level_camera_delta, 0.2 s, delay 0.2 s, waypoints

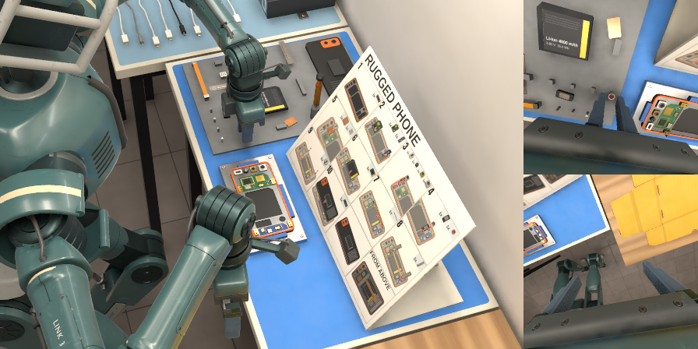R -23 1106 624, 0 100 0, 14 0 -99, 110. L -1 1327 1127, 0 100 0, 30 0 -95, 19. Base. Camera 1360, 2 79 61, 100 -2 0

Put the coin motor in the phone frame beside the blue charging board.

R500500500 L500503500500500501499 B500500500
